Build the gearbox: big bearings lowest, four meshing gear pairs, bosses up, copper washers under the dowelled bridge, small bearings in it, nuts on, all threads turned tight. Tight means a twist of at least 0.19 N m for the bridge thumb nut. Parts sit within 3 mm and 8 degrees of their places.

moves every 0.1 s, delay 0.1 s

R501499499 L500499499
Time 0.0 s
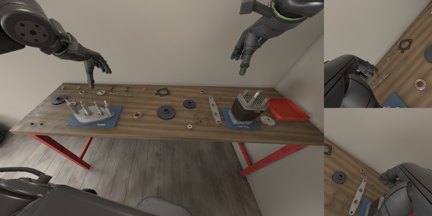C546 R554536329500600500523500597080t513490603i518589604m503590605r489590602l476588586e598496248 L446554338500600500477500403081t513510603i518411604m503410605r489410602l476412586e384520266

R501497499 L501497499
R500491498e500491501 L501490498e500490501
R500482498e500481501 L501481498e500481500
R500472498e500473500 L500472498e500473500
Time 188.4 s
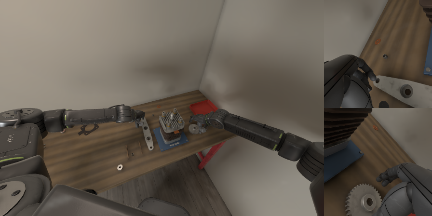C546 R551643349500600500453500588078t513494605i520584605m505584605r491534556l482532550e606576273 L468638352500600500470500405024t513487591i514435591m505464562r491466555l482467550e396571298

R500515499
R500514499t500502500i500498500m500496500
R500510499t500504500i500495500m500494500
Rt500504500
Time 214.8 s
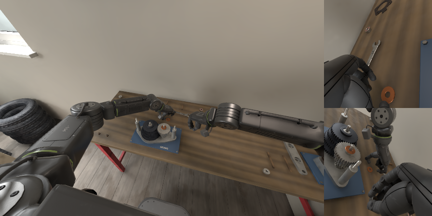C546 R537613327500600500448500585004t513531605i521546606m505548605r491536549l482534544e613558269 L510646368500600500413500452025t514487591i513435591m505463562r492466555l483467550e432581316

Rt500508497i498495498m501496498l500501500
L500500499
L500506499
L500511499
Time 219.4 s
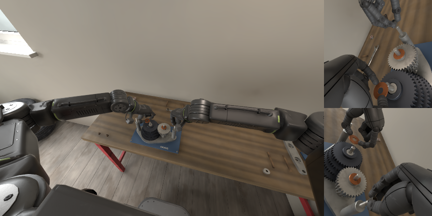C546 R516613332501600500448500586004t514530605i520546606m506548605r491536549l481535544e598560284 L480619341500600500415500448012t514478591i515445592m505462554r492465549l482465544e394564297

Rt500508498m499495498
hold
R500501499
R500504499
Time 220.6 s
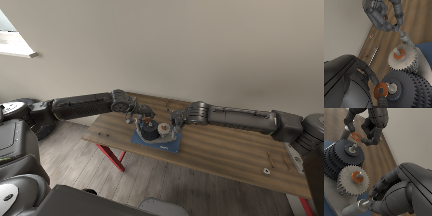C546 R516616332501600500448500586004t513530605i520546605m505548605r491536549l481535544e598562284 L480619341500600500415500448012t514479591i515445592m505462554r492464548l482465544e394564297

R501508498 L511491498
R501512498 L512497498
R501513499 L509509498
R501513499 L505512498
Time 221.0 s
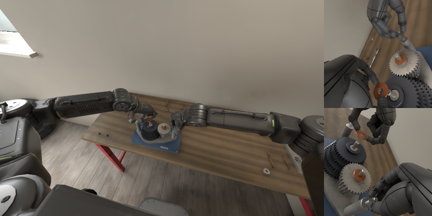C546 R516619332501600500448500586004t513530604i520546606m505548605r491536549l481535544e598563284 L483617341500600500415500448012t514479591i515445592m505462554r492464548l482465544e395564299

R500511499t500506498i499497499m500497498
Rt500502500i500499500m500499500
Rt500499500i500501500m500501500
R501499499t500499500i500501500m500501500
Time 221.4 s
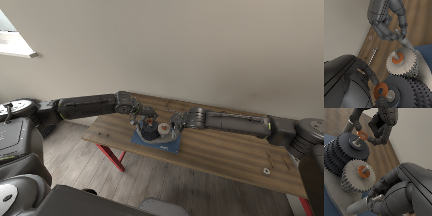C546 R516623332501600500448500586005t512529605i520546606m505549605r491536549l481535544e598566284 L484620341500600500415500448012t514479591i515445592m505462554r492464548l482465544e396565300

Rt500498500i500503500m500502500
R501498499t500498500i500503500m500503500
R501496499t500495500i500508500m500506500r500500501l500500501
R500488499t500494500i500509500m500506500l501498502
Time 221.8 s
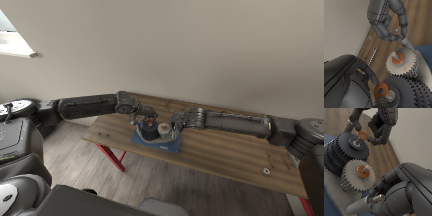C546 R516623332501600500448500586010t512527605i520549606m505551605r491536549l481535544e598566284 L484620341500600500415500448012t514479591i515445592m505462554r492464548l482465544e396565300

R501479499500499501500t501500500i500502500m501500500r500497503l500499502e502485501
R505471500500494501500t500498500i500503500m500502500r500498503l501498503
R511469502500487500500r500499503
R519477505500481500500r500500502l501499502
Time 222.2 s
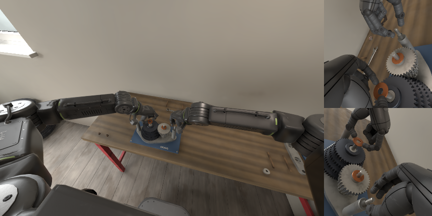C546 R517616332500600500445500584018t513524605i520555606m505555605r492533552l482533547e599562284 L484620341500600500415500448012t514479591i515445592m505462554r492464548l482465544e396565300

R525487507500478500500m500501500r500500502
R528498508500476501500r500500502l500500502
R528503508500476501500
R527506508500476500500r500500502
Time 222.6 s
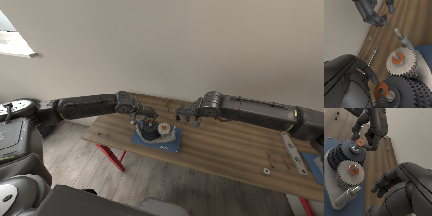C546 R525612335500600500426500567022t512522605i520557606m505557605r492534554l482532549e604556280 L484620341500600500415500448012t514479591i515445592m505462554r492464548l482465544e396565300

R526507508500475500500r500500501
R526509508500475500500
R526510507500475500500
R526511507500475500500
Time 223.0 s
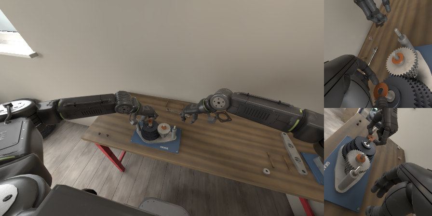C546 R534615338500600500410500544022t512522605i520557606m505557605r492534555l482532550e607559277 L484620341500600500415500448012t514479591i515445592m505462554r492464548l482465544e396565300

R527512507500476500500
R525512507500479500500 Lt501496497i500505498
R521510506501483500500
R513506503
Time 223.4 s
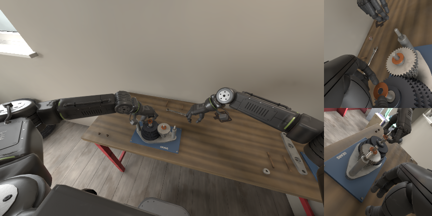C546 R542619341499600499402500519022t512522605i520557606m505557605r492534555l482532550e605564277 L484620341500600500415500448012t514479591i515445592m505462554r492464548l482465544e396565299

R506502501501495500500
hold
R500499499
hold
hold
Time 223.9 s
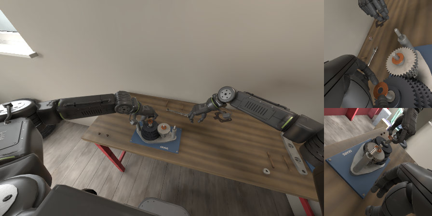C546 R545620342499600500401499512022t512522605i520557606m505557605r492534555l482532550e605566278 L484620341500600500415500448012t515478591i514444592m505462554r492464548l482465544e396565299

L499501499
L498503499t499497499
L498503499
L499503499
L500502499
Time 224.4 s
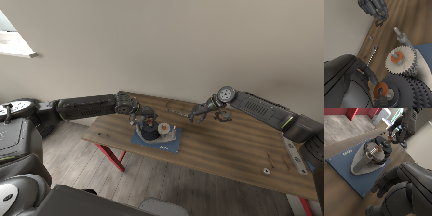C546 R545620342500600500401499512022t512522605i520557606m505557605r492534555l482532550e605566278 L483621341500600500415500448012t514478591i514445592m505462554r492464548l482465544e396565299

L500503499
L501504499
L500504499
L500503499
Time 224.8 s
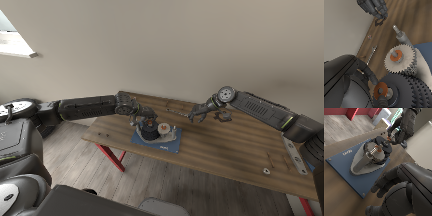C546 R545620342500600500401499512022t512522605i520557606m505557605r492534555l482532550e605566278 L483622341500600500415500448012t514479591i514445592m505462554r492464548l482465544e396566299

L500502499
hold
hold
hold
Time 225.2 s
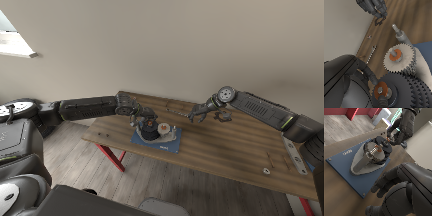C546 R545620342499600500401499512022t512522605i520557606m505557605r492534555l482532550e604566278 L483623341500600500415500448012t514479591i514445592m505462554r492464548l482465544e396566299

R512499496 L500503499
R524499493e510498491 L500508499
R534499491e514497487 L500511499
R534499491499500499500e513496487 L500511499t499497499i501504499
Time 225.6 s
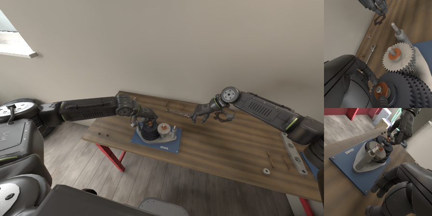C546 R549620341500600500401500512022t512522605i520557606m505557605r492534555l482532550e606566276 L484625341500600500415500448012t514479591i514445592m505462554r492464548l482465544e396567299

R524500493 Lt500499500i500501500
Lt500501500i500499500
R503499498500500500500 L500499499t500502500
R500499499 L499497499t500503500i500497500
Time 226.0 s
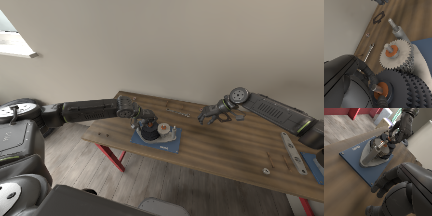C546 R557620339500600500401500512022t512522605i520557606m505557605r492534555l482532550e610565272 L483627341500600500415500448013t514479591i514444592m505462554r492464548l482465544e396568299

L500490499t500504500i499494500m500501503r500500501l500500501
L501483498501501501500m500500505r500500503
L504476495501506501500t500502499m500500505r500502505l501502503
L508473491500512500500m500500505r500501503l500501503
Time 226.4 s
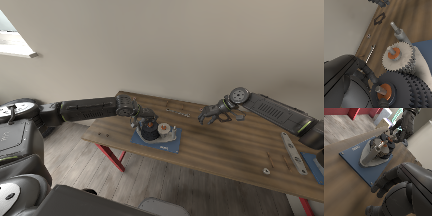C546 R557620339500600500401500512022t512522605i520557606m505557605r492534555l482532550e610565272 L484624341500600500414500449020t514483591i514439592m505463558r492464550l482465545e396567299

L514477486500518500500
L519484483500521500500m500501503r500500502l500500501
L521492481500522500500l500500501
L521497480499523500500l500500501
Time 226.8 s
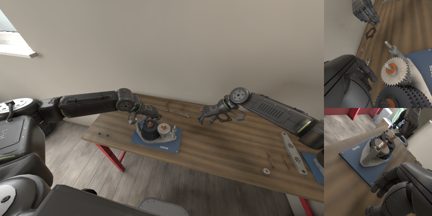C546 R557620339500600500401500512022t512522605i520557606m505557605r492534555l482532550e610565272 L488617337500600501406500467020t514483590i514438592m505463562r492466553l482467548e397564301

L521500480499523500500r500500501l500500501
L521501480500523500500r500500501l500500501e517501514
L521502480500522500500
L521503479500522500500
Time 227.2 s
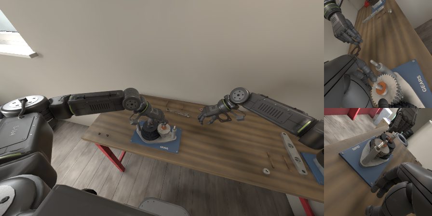C546 R557620339500600500401500512022t512522605i520557606m505557605r492534555l482532550e610565272 L495617330500600500400500493020t514483590i514438592m505464562r492466555l482467549e402565305

L522504479500522500500
L522505478500521500500l501501501
L520505481500518500500
L517505484500514500500
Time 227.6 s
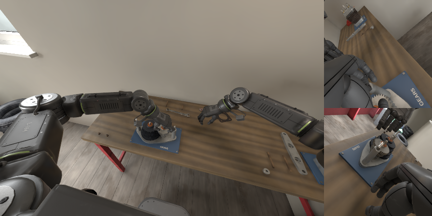C546 R557620339500600500401500512022t512522605i520557606m505557605r492534555l482532550e610565272 L503618323499600501402499518020t514483590i514438592m505464562r492466555l482467550e409566310

L511503489
L505501494500504500500
L501500497
hold
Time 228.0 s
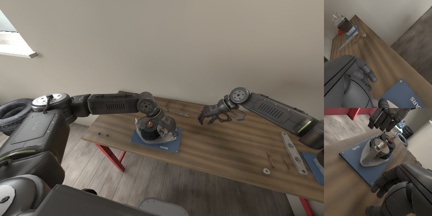C546 R557620339500600500401500512022t512522605i520557606m505557605r492534555l482532550e610565272 L506619320499600501404499528020t514483590i514438592m505464562r492466555l482467550e413568312

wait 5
Lt500500501i500499501
Lt500504507i500493508m499499510r500501504l500500501
Lt501513513i501483513m499491527r499501520l501502512
Lt501522512i503478511m498467539r497477543l499492532
Lt501523506i504484505m499450532r497453542l495465539
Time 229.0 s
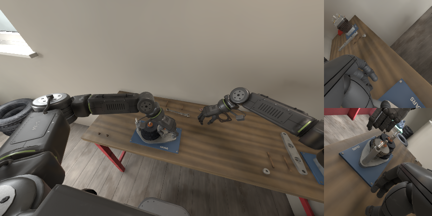C546 R557620339500600500401500512022t512522605i520557606m505557605r492534555l482532550e610565272 L506619320499600501404499528029t514488597i513430600m504463574r492468561l483469553e413568312

Lt498515501i502491500m499456516r499449525l493444523
Li502496499m500477502r500464505l493454505
Lm500491499r501483499l499477495
Lr500492499l500492496
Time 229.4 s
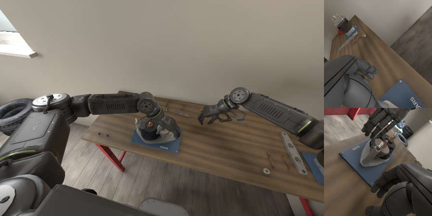C546 R557620339500600500401500512022t512522605i520557606m505557605r492534555l482532550e610565272 L506619320499600501404499528081t514510603i517413605m503414606r490418603l476420590e413568312

hold
hold
B500499500
B501493500
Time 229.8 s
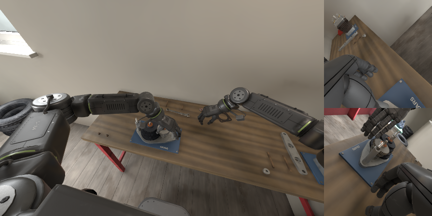C546 R557620339500600500401500512022t512522605i520557606m505557605r492534555l482532550e610565272 L506619320499600501404499528081t513510603i518411604m503411605r490410602l476414587e413568312

B503485500
B504476500
B506469500
R503500499 B507461500
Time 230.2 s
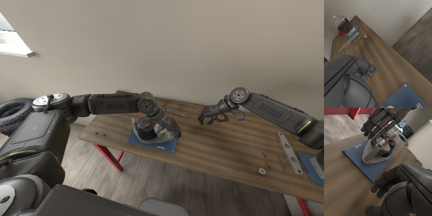C546 R557620339500600500401500512022t512522605i520557606m505557605r492534555l482532550e610565272 L507619320500600501404500528081t513510603i518411604m503411605r490410602l476414587e413568312

L501499499500500500500 B508454500
B509447500
B510442500
B511438500
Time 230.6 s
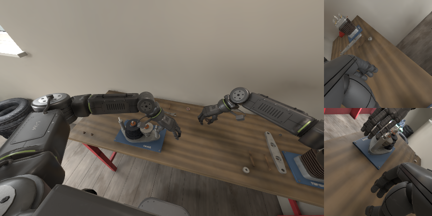C546 R557620339500600500401500512022t512522605i520557606m505557605r492534555l482532550e608565272 L507619320500600500404500528081t513510603i518411604m503411605r490410602l476414587e411568312

B512434500
B512431499
B512428499
B513427500
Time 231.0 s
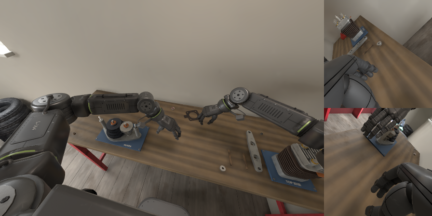C546 R557620339500600500401500512022t512522605i520557606m505557605r492534555l482532550e606565272 L506619320500600500404500528081t513510603i518411604m503411605r490410602l476414587e410568312

B513427500
R500500499 B513428500
B512430500
B512433500
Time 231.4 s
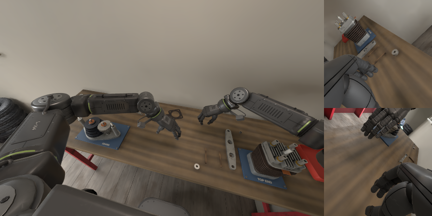C546 R557620339500600500401500512022t512522605i520557606m505557605r492534555l482532550e606565272 L506619320499600500404499528081t513510603i518411604m503411605r490410602l476414587e409568312

B511437499
B510441499
B509447500
B509453500
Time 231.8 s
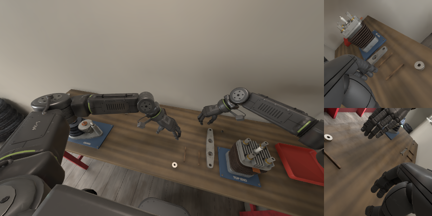C546 R556620339500600500401500512022t512522605i520557606m505557605r492534555l482532550e607565272 L506619320499600500404499528081t513510603i518411604m503411605r490410602l476414587e410568312

B508460500
B506466500
B504474500
B503482500
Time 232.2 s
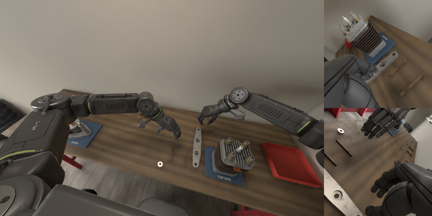C546 R556620339500600500401500512022t512522605i520557606m505557605r492534555l482532550e608565272 L506619320499600500404499528081t513510603i518411604m503411605r490410602l476414587e411568312

B501491500
hold
hold
hold
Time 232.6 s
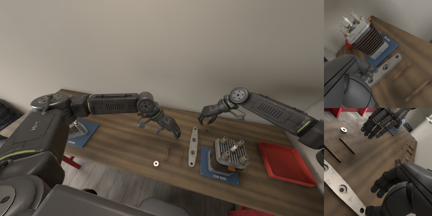C546 R556620339500600500401500512022t512522605i520557606m505557605r492534555l482532550e609565272 L506619320499600500404499528081t513510603i518411604m503411605r490410602l476414587e413568312

hold
hold
R511499504 L501498499t500492501i500503501m500503500r500503500l500503502
R520501509 Lt500491501i500509501m500509500r500509500l500507504
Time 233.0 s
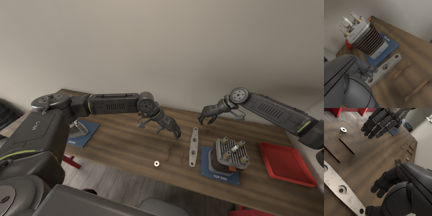C546 R557620339500600500401500512022t512522605i520557606m505557605r492534555l482532550e610565272 L506619320500600500404499528081t513510603i518411604m503411605r490410602l476414587e413568312

R531511515 Lt500492501i500512501m500512500r500511500l500506503
R535525517 Lt500494500i500505500m500506500r500510500
R530541514 L500499499t500495500i500504500m500505500r500504500l500503501
R519552509 Lt500495500i500501500m500501500r500502500
